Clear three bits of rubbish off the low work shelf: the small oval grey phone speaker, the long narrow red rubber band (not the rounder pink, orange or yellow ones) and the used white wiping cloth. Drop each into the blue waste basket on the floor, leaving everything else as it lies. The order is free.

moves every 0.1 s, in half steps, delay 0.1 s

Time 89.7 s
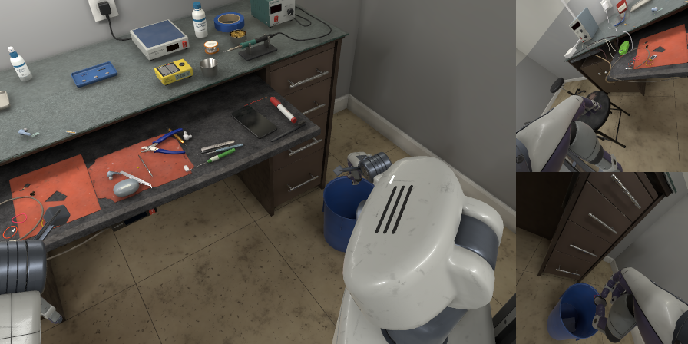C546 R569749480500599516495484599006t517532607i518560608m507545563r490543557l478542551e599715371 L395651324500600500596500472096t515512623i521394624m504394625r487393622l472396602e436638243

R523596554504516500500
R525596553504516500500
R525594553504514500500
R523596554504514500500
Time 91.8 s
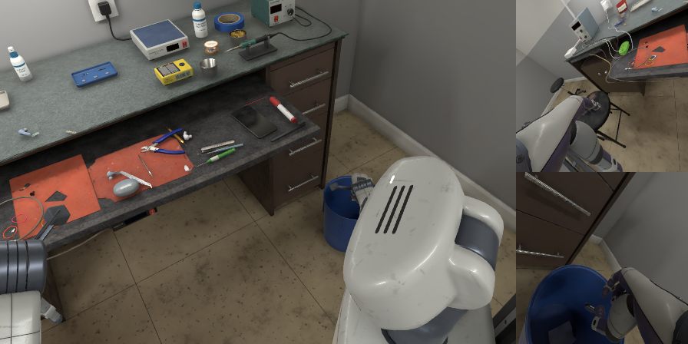C546 R582798506504598520521480596010t517529607i518563609m507545563r490543557l478542551e571716401 L395651324500600500596500472096t515512623i521394624m504394625r487393622l472396602e436638243

Rt497485508m500500506r500498506l501498506
Rt499490507i499509507m500500506r500499504l500499503
Rt499495502m500499505l501498503
Rt499498501i500501501r500500502l500499503
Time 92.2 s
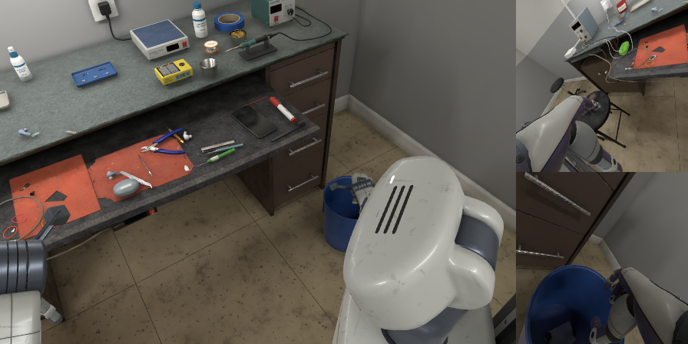C546 R582798506504598520521480596039t515510615i515584616m507544571r490541563l479540556e571716401 L395651324500600500596500472096t515512623i521394624m504394625r487393622l472396602e436638243

Rt499500500m500500502
Rt501500500
Rt501500500r500499501
R500498500
R504484503r500499501
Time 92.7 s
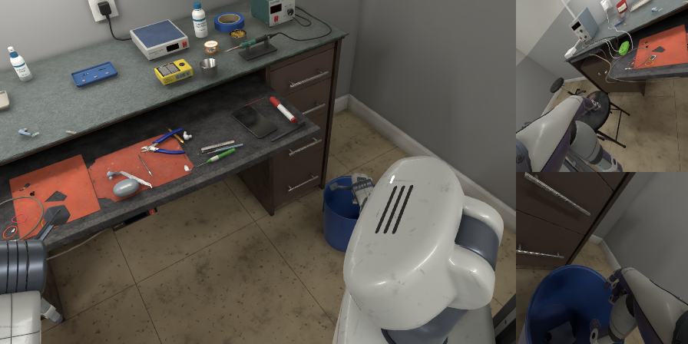C546 R582798506504598520521480596040t515509615i515584617m507543574r490541565l478539559e571716401 L395651324500600500596500472096t515512623i521394624m504394625r487393622l472396602e436638243

R508468502
R511450503
R514436504
R516420507
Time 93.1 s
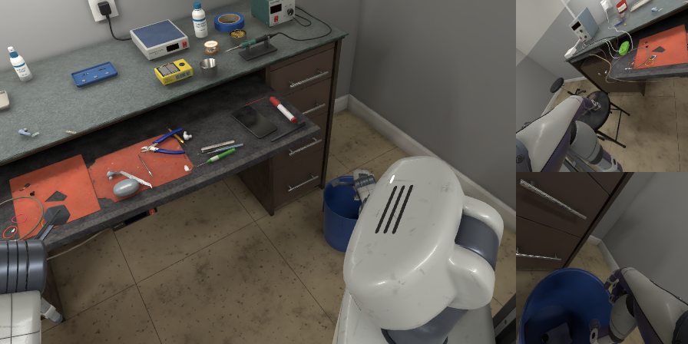C546 R584790506504598520521480596040t515509615i515584617m507544574r490540566l479539559e577717396 L395651324500600500596500472096t515512623i521394624m504394625r487393622l472396602e436638243

R517412506
R520410507
R518412508
R516422507
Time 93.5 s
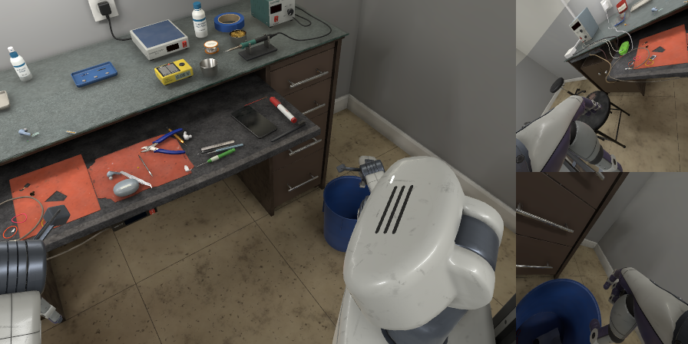C546 R588772508504598520521480596040t515509615i515584617m507544574r490540566l479539559e585715393 L395651324500600500596500472096t515512623i521394624m504394625r487393622l472396602e436638243

R513434507
R511452503
R508468502
R505484502
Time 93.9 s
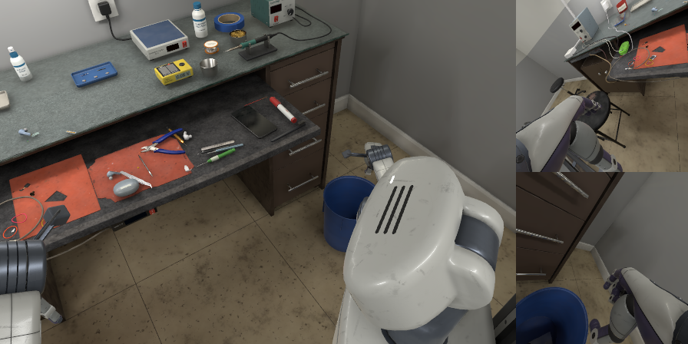C546 R590759509504598520521480596040t515509615i515584617m507544574r490540566l479539559e589713393 L395651324500600500596500472096t515512623i521394624m504394625r487393622l472396602e436638243

R501494502
hold
hold
hold
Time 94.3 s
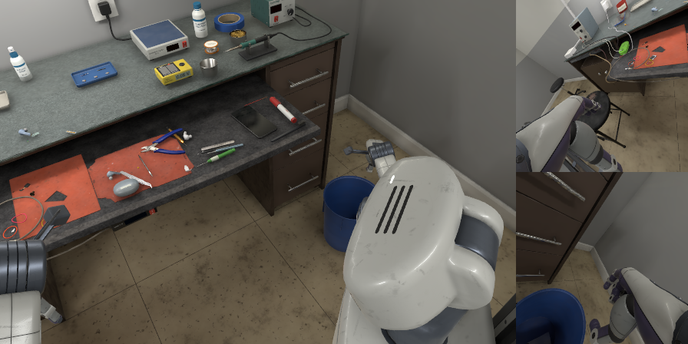C546 R591758509504598520521480596040t515509615i515584617m507544574r490540566l479539559e589713393 L395651324500600500596500472096t515512623i521394624m504394625r487393622l472396602e436638243

hold
hold
hold
hold
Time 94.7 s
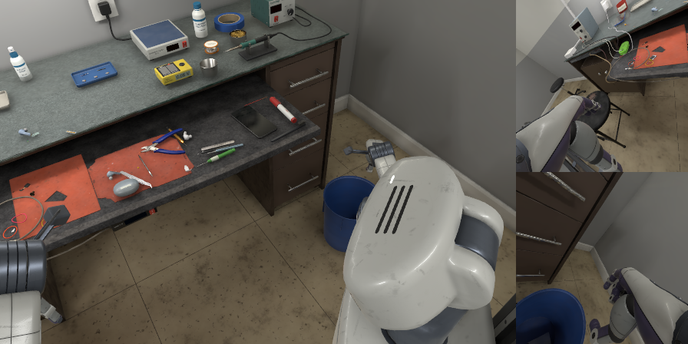C546 R590758509504598520521480596040t515509615i515584617m507544574r490540566l479539559e589713393 L395651324500600500596500472096t515512623i521394624m504394625r487393622l472396602e436638243

hold
hold
hold
hold
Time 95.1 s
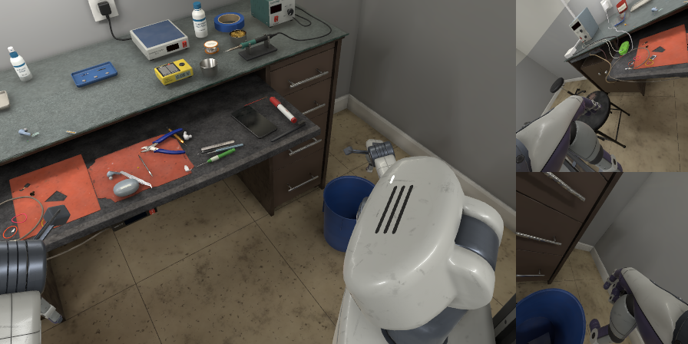C546 R590758509504598520521480596040t515509615i515584617m507544574r490540566l479539559e589713393 L395651324500600500596500472096t515512623i521394624m504394625r487393622l472396602e436638243

done
